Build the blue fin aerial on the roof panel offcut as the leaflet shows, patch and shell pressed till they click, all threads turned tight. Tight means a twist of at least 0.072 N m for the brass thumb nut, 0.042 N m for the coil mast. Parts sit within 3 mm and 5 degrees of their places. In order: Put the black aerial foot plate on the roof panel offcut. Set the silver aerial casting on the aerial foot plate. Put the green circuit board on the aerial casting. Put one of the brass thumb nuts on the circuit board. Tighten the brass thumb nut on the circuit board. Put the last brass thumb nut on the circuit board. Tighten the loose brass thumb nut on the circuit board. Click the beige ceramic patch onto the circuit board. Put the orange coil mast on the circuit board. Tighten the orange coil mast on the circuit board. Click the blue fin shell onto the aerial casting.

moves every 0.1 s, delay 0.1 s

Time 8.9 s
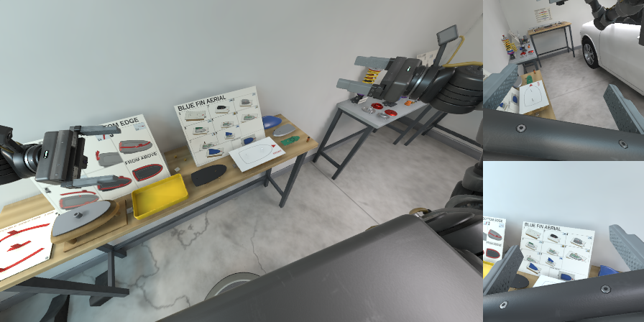C549 R572540368425507565563480575110e642586293 L429566316597507521517540410110e351581238

hold
B499500496
B496500486
B493500471
R503499498 L502499499 B490500456
B487501444
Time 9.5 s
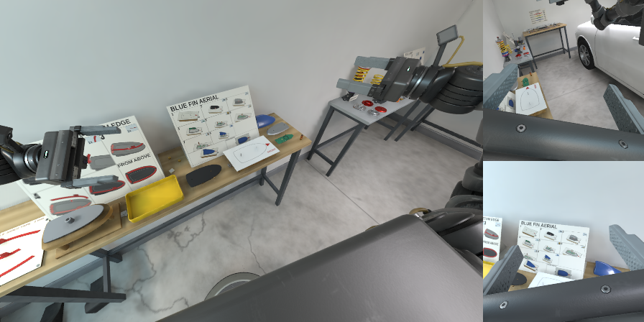C549 R572540368425507565563480575110e641586296 L429566316597507521517540410110e351581235

L503499500 B484501435
R502500499 B482501429
B481501426
R500499498 B481501425
B482501427
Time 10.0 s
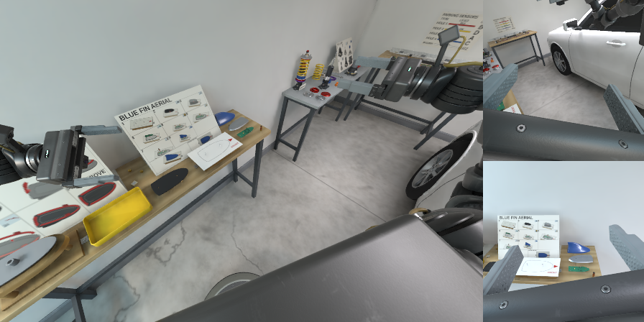C549 R572540367425507565563480575110e642586293 L429566316597507521517540410110e351581238

B484501433
B485501440
R498500501 B488501453
B492500467
B495500480
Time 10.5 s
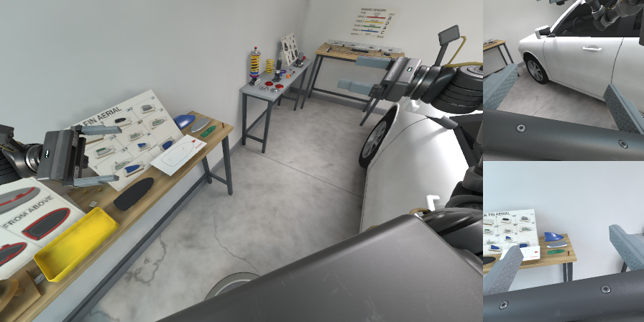C548 R572540368424507565563481575110e640586295 L429566316597507521517541410110e350581237

R497500502 L497501501
R497500502 L497501500 B500500499
B500500499
B499500496
B498500494
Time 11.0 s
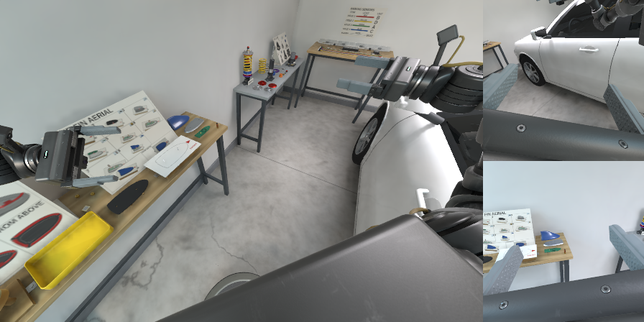C549 R572540368425507565563480575110e642586293 L429566316597507521517540410110e351581237

B498500492
B498500491
B498500490
B497500489
B497500487
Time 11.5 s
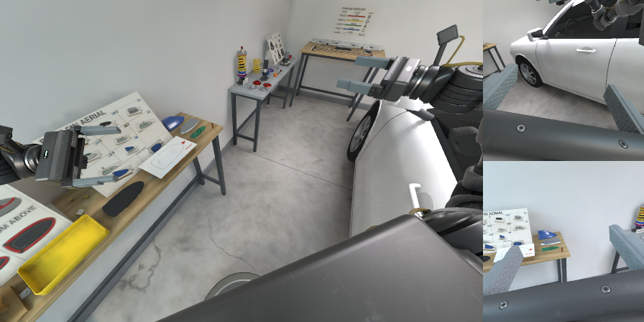C549 R572540368425507565563480575110e641586294 L429566316597507521517540410110e351581237

B496500486
B496500485
B496500484
B496500484
B496500483
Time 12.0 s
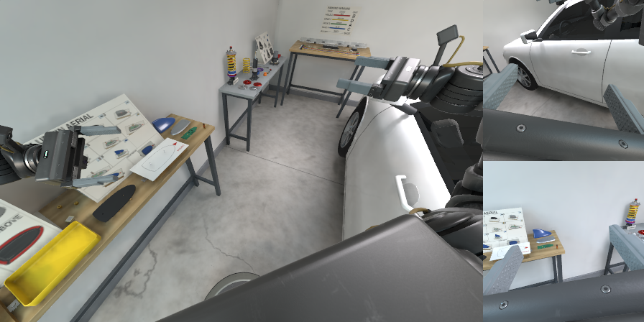C549 R572540368425507565563480575110e641586294 L429566316597507521517541410110e351581237

B496500483
R500500499 B496500482
B495500482
B495500481
B496500482
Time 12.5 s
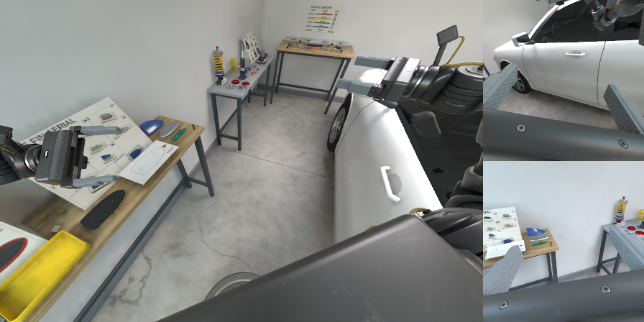C549 R572540368425507565563480575110e641586294 L429566316597507521517540410110e351581237

B496500482
B496500483
B496500483
B496500484
B496500484
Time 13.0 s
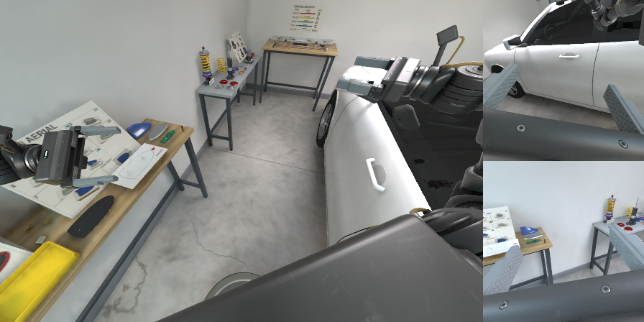C549 R572540368425507565563480575110e641586294 L429566316597507521517540410110e351581237

B496500485
B496500486
B497500488
B497500489
B497500489
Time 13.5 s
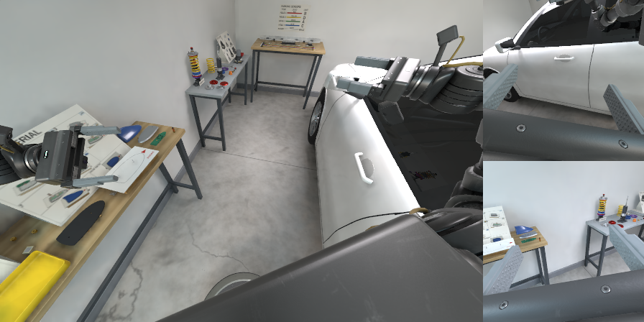C549 R572540368425507565563480575110e641586294 L429566316597507521517541410110e351581237

B498500491
B498500492
B499500494
B499500495
hold
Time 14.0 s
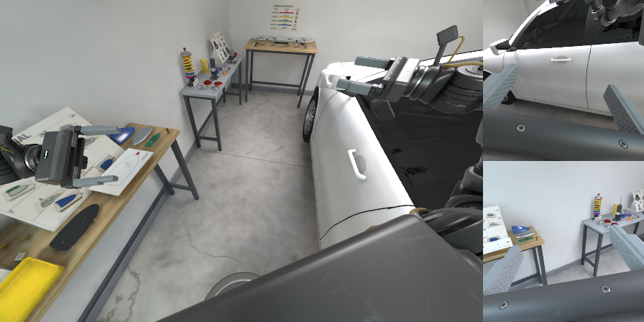C549 R572540368425507565563480575110e641586294 L429566316597507521517541410110e351581237

B499500499
hold
hold
hold
hold
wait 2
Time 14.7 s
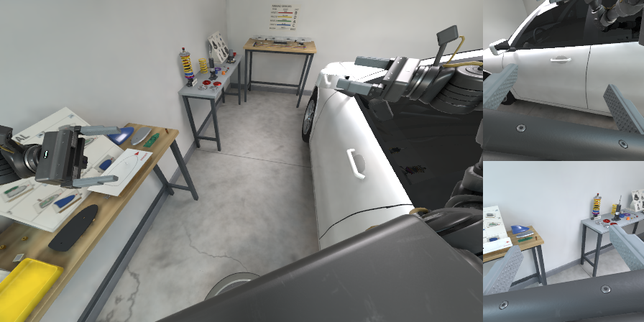C549 R572540368425507565563480575110e642586293 L429566316597507521517540410110e351581238

hold
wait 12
B501500500
B506500498
B514500496
B523500493
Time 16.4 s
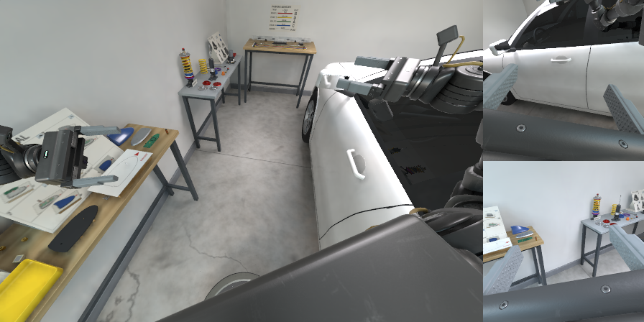C548 R572540368425507565563480575110e642586294 L429566316597507521517541410110e351581238

B532500490
B540500488
B548499486
B554499483
B560499482
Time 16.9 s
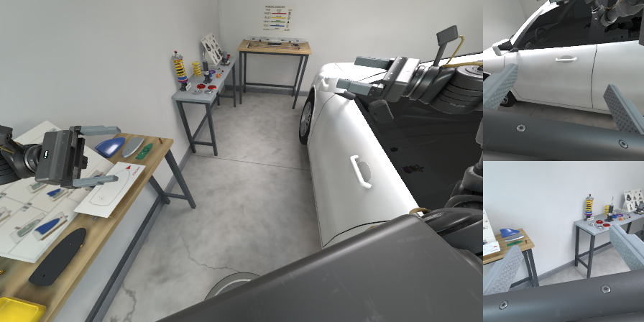C548 R572540368425507565563480575110e642586294 L429566316597507521517541410110e351581238

B563499483
B568499480
R500500501 B571499479
B572499478
L501500501 B572498478
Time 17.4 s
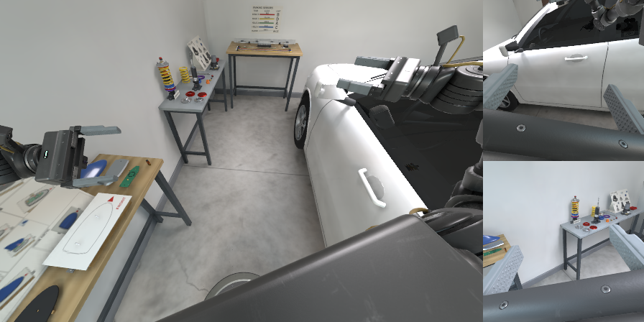C549 R572540368425507565563480575110e642586293 L429566316597507521517540410110e351581238

B571498478
B568499481
B564499483
L499500498 B559499483
B554499483
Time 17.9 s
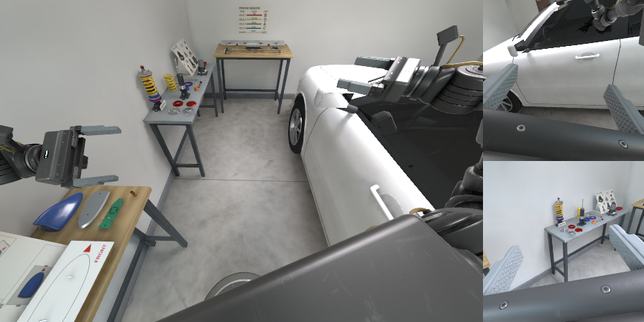C549 R572540368425507565563480575110e642586293 L429567316597507521517540410110e352581237

B547499486
B539499488
B532499492
B523500495
B514500497
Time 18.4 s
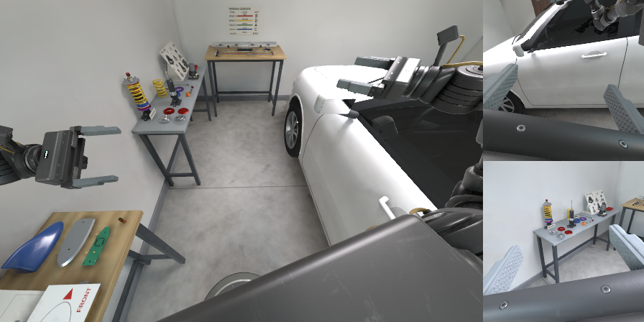C549 R572540368425507565563481575110e642586292 L429567316597507521517540410110e351581237

B505500499
B501500503
R501499497 B500500511
B502500520
R498501502 B503500530
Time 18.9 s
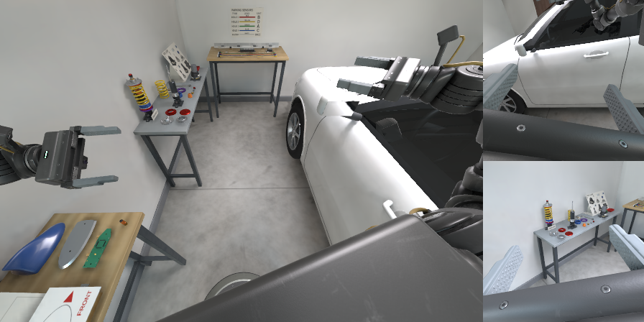C548 R572540368425507565563480575110e641586294 L429566316597507521517541410110e351581238

B504500538
R497500501 L498500500 B504500545
B504500551
B505500558
L499500499 B505500564
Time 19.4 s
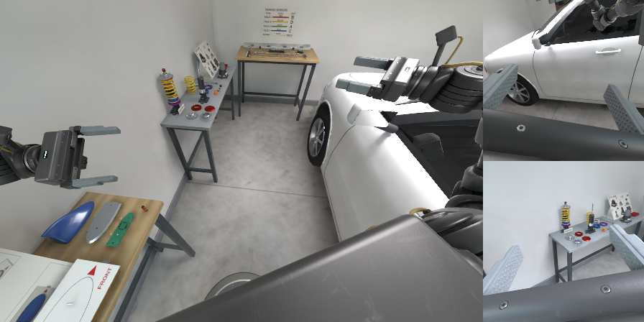C549 R571540368425507565563480575110e643586290 L428566316597507521517540410110e351581240

R499500501 B506500570
B507500574
B507500578
R499499499 B507500582
R499499499 B507500582
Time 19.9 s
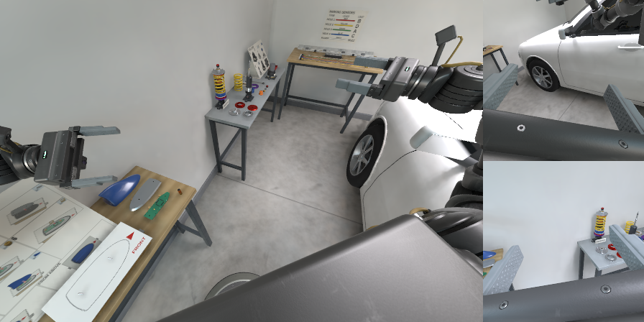C549 R571540368425507565563481575110e644586289 L428566316597507521517540410110e352581241

B508500585
B508500585
B508500585
B508500585
B507500583
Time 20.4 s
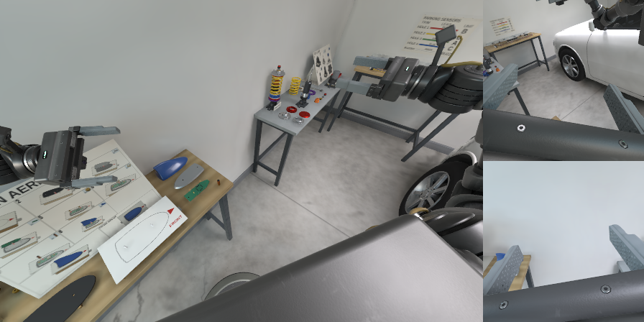C549 R571540368425507565563480575110e642586293 L428566316597507521517540410110e351581237

B507500581
B507500577
B507500572
B506500567
B505500561
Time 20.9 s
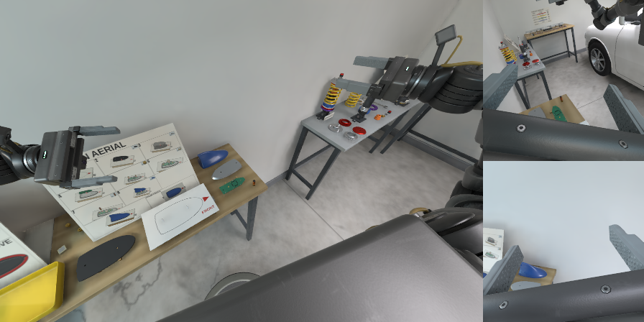C549 R571540368425507565563480575110e644586290 L428566316597507521517540410110e352581241

B505500553
B505500545
R502500499 B504500538
L501500501 B503500531
B502500523
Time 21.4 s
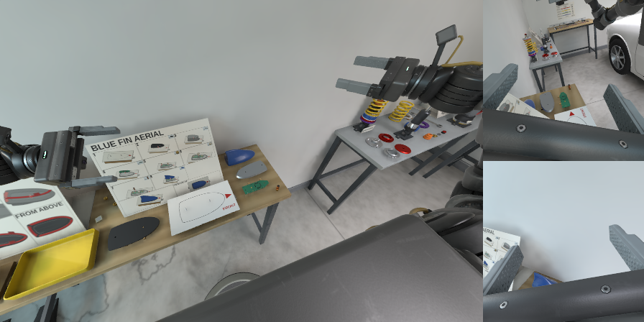C549 R571540368425507565563480575110e643586292 L428566316597507521517540410110e351581239

B501500515
R502500499 L501499500
R502500499
hold
L501500500
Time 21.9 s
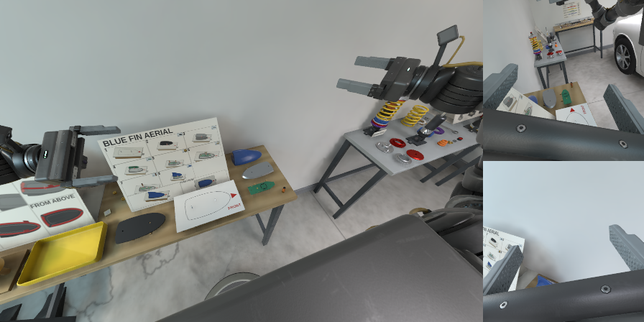C549 R572540368425507565563480575110e642586293 L429566316597507521517541410110e351581238

hold
hold
L498504499499499502500
L497510498497499505500
L493520497495497509500
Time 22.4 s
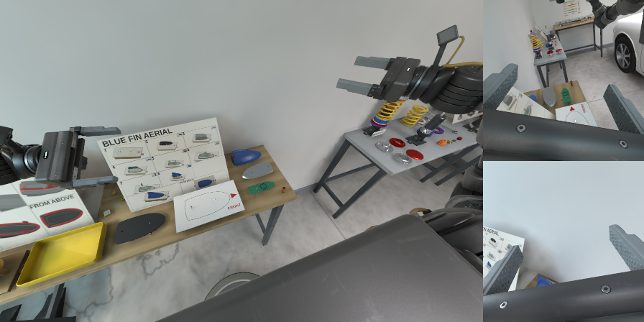C549 R572540368425507565563480575110e642586293 L428568316597510522516539410110e351580237

L489529496493496512497
L485540494490494516500
L482547492488494519496
L480551492488493519500
L479551492488493518500
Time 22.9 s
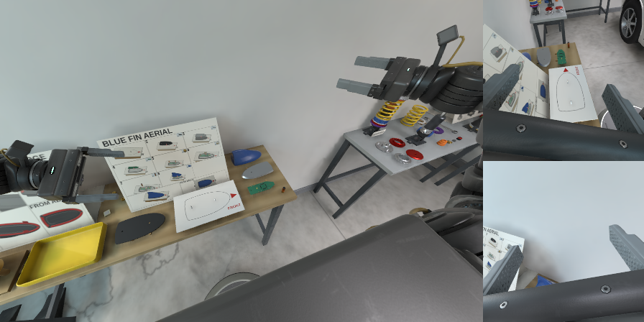C549 R572540368425507565563480575110e642586293 L421586313589537526516529406106e348575233

L479552491488493516500
L479551491488493514497
L479550491488492513500
L479549491488492512500
L479548491489492510500
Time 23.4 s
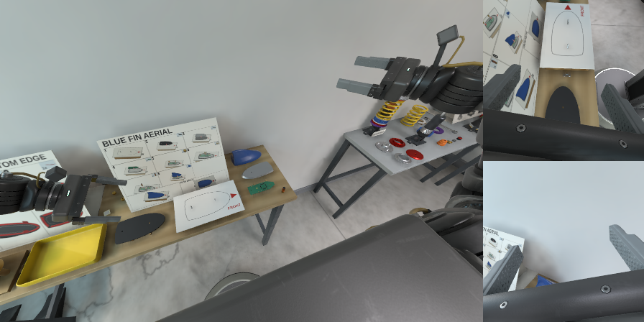C549 R572540368425507565563480575110e642586293 L409615308571566526524512404103e347574230

L480546492490493509500
L483540492491494508500
L487532494492495507500
L491522496495497505500
L494514497497498503500
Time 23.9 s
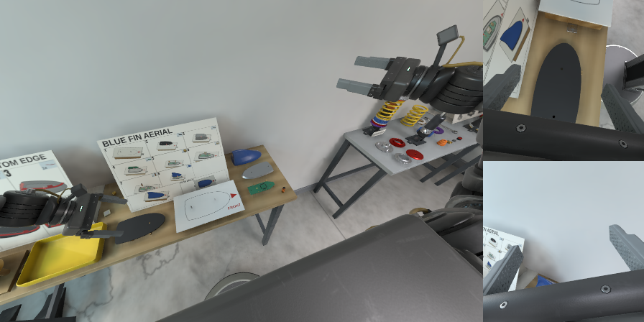C549 R572540368425507565563480575110e642586293 L402634305560577522533501406103e348577230

hold
hold
L500500500
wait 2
L501503500
L503508501
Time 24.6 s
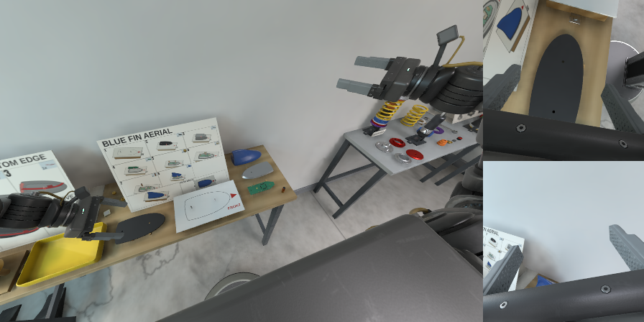C549 R572540368425507565563480575110e642586293 L401636304558579521534500406103e348578230

L505517501
L507523502
L507526502
L506526502
L505521502500500501500
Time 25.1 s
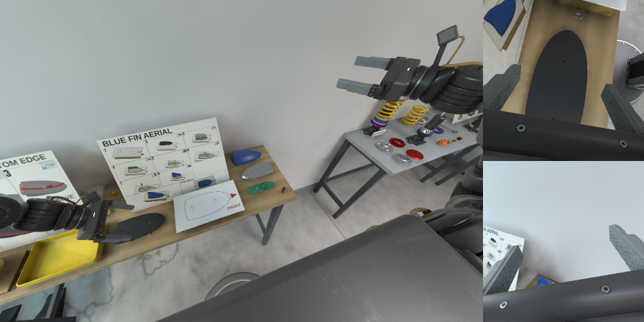C549 R572540368425507565563480575110e642586293 L403645305558579521534500406103e350583231

L504516501
L503512501
L502509500
L500505500
hold
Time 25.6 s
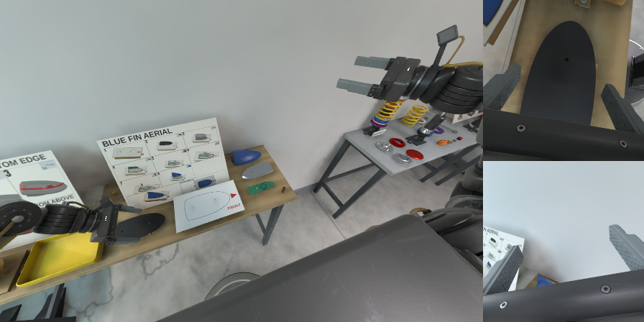C549 R572540368425507565563480575110e642586293 L405654306558579521534500406103e352587233

hold
hold
L500499500500500500481
hold
hold
hold
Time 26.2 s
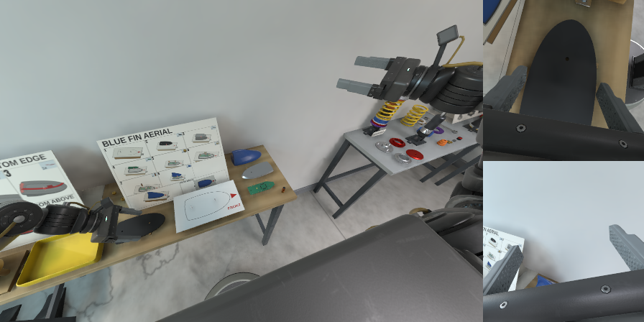C549 R572540368425507565563480575110e642586293 L405654306558579521534500406088e352587233

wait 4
L500495500
L501490500
L506482501
L514476503500500499500
L528474507
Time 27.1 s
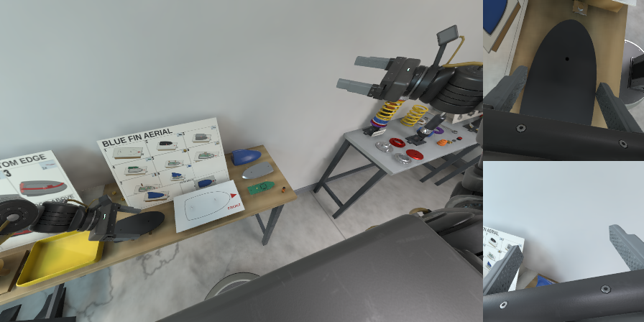C549 R572540368425507565563480575110e642586293 L407649306558579521534500406088e352586233

L540476511500500498500
L548479512
L549482513501500499500
L550488512
L551492511
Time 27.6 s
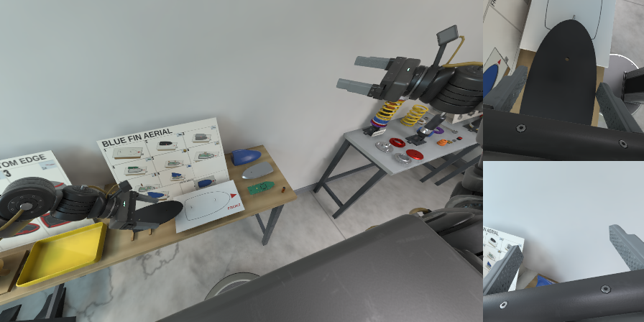C549 R572540368425507565563480575110e642586293 L431637312559578522534500406088e357588247

L552496511
L553499511500501500500
L552502510500501501500
L550504508
L544505505500499501500
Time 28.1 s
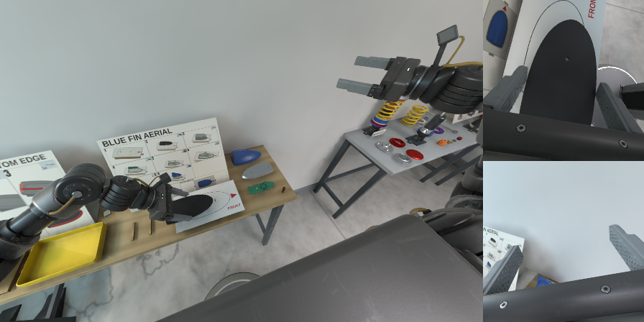C549 R572540368425507565563480575110e642586293 L458637318559578521533500406088e371594266

L536506502
L524504500500500501500
L514503499
L506501500
hold
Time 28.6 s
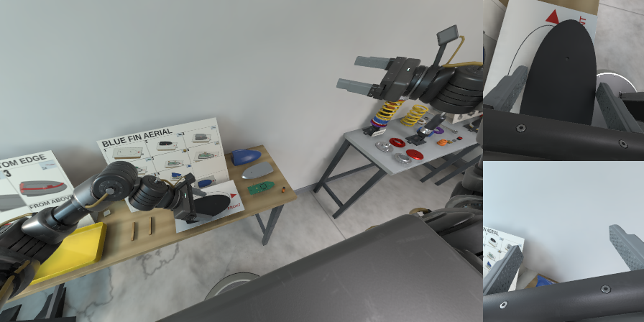C549 R572540368425507565563480575110e642586293 L470639318557579521534501406088e380597273

hold
hold
hold
L499501503
L497502508
L495504514
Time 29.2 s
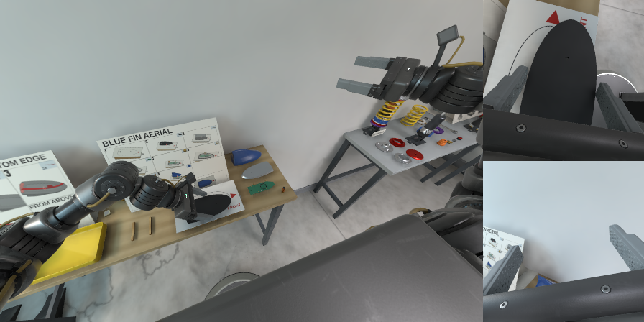C549 R572540368425507565563480575110e642586293 L469640320557579521533501406088e380597274

L493505517
L494504514500499500500
L496503509
L498502504
hold
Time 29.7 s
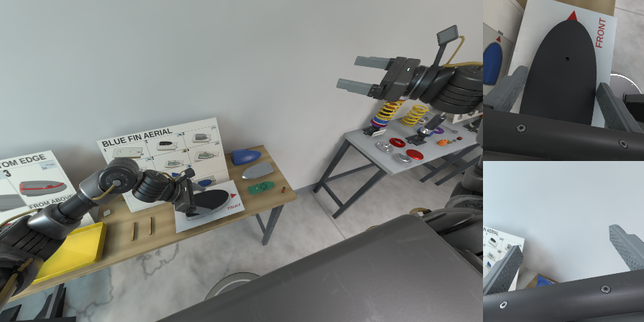C549 R572540368425507565563480575110e642586293 L467642326557579521534500406088e381597274

hold
hold
L500502500
L501504500
L501505499
L500505499
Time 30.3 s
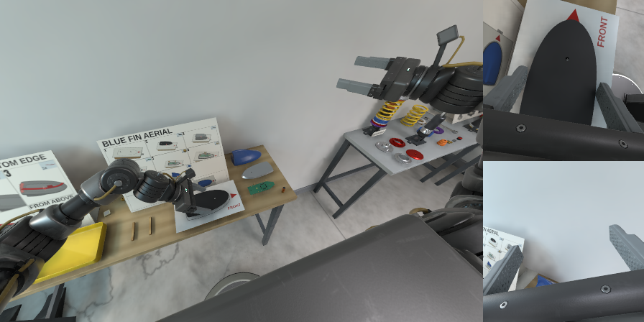C549 R572540368425507565563480575110e642586293 L467643326557579521534501406088e381598274

L499505500
L500505500
L500505500
L500505500
L500505500
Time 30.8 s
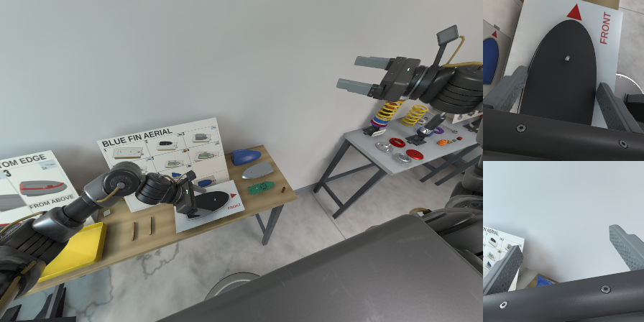C549 R572540368425507565563480575110e642586293 L467646326557579521534501406088e381599273

L500505499
hold
hold
L500500500500500500510
L500500500500500500509
hold
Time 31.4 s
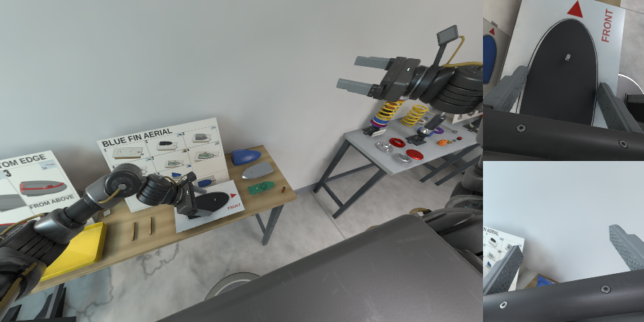C549 R572540368425507565563480575110e642586293 L467647326557579521534500406088e381600273

hold
hold
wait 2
R498503504498501499500 L500494500
R495508509496503499497 L498489500500499500500
R491516516493506498500 L489483500500494500500
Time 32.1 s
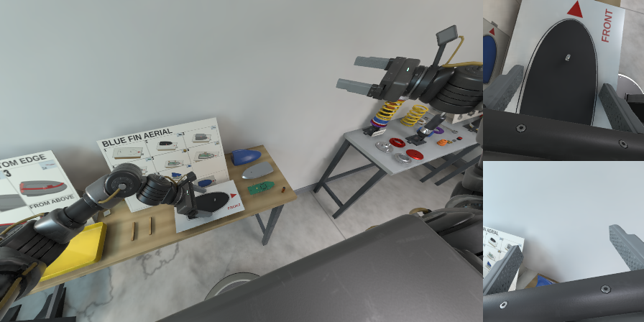C549 R571541369425509566564481575110e642585294 L467645326557579521534500406097e381599273

R487524524490508496494 L477480499500488500500
R482531531486511495500 L462481498501481499500
R479536533484514495497e513442507 L451486497501476499500
R482535527486514496500e514421500 L452489497501476499500
R488531519489512497500e509400494 L461491498500480499500
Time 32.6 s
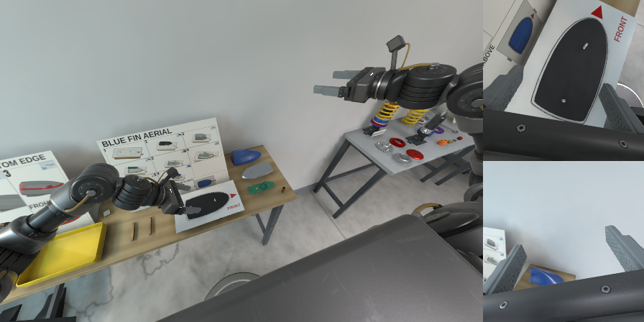C549 R564554381437527573574491567101e645569296 L453638325550579536557501418097e370595264

R492528516490510498500e494393501 L468492498500483499500
R489533517489512499497e473400520 L464492497500482500500
R483541520487515499500e455419540 L453490497501477500500
R478549519485517499496 L444489496501473499500
R475551516484519500500 L441488495501472499500
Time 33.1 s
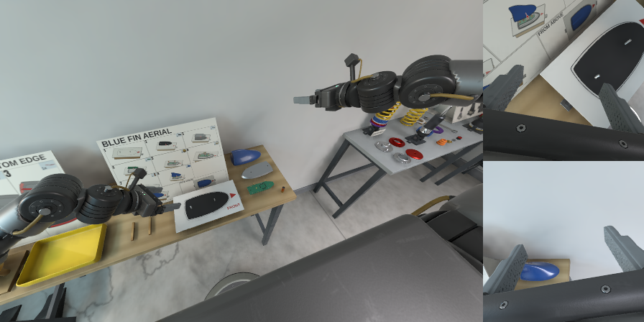C548 R558572391456545578587500549098e637520303 L432633324535578552583501444097e360591251

R476553512483521502496 L441487493501471499500
R478554508483523503500e420482554 L443486492502471500500
R478554503484526503496e424502551 L446486491502473500500
R476552498484528504500e427518547 L453488491502477500500
R475549494484529504500e436529540 L464491492502482500500
